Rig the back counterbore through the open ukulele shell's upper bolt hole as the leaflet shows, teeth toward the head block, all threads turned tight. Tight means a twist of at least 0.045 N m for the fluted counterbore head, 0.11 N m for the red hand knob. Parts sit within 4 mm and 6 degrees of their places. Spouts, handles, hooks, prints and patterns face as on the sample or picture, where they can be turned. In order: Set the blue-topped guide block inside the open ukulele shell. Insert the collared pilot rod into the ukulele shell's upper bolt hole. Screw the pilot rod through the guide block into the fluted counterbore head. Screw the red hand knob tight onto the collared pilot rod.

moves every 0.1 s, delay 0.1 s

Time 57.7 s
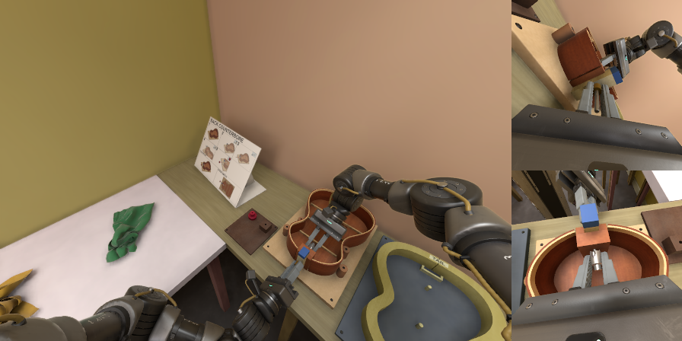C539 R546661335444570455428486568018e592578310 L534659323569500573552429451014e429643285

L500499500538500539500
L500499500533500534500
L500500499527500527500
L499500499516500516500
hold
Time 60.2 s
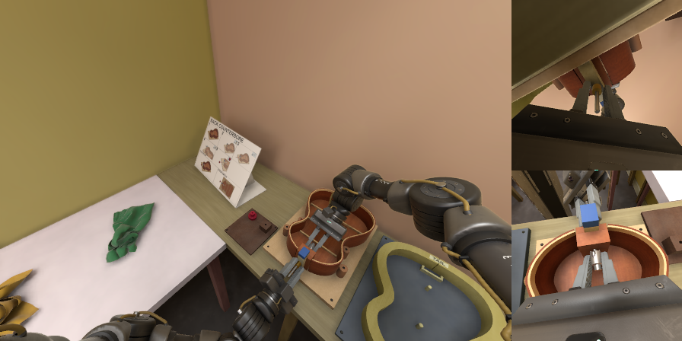C539 R546661335444570455428486568018e592578310 L534659322568500573445435552024e426648272

L499500500483500482500
L500500500492500492500
hold
hold
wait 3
L500500500510500510500
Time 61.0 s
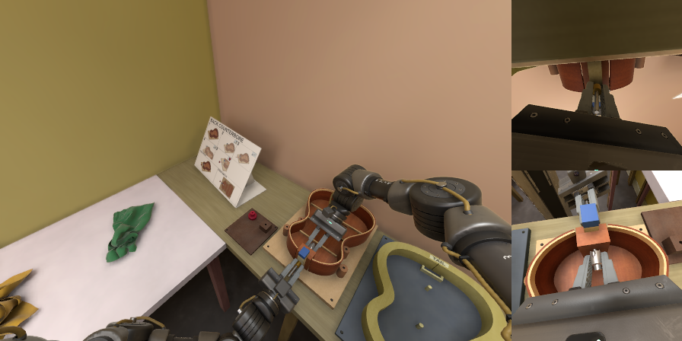C539 R546661335444570455428486568018e592578310 L534659322569500573431469565014e426649269

L500500500520500520500
L500500500528500529500e501495514
L500500499532500534500
L500500500535500537500
L500500500535500537500
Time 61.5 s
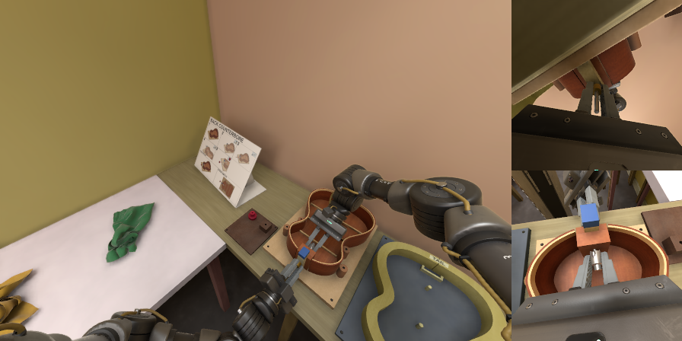C539 R546661335444570455428486568018e592578310 L534659322569500573451426546014e426647274

L500500500535500537500e503494515
L500500500536500538500
L500500500536500538500
L500500499536500538500
L500500499536500538500e506494513
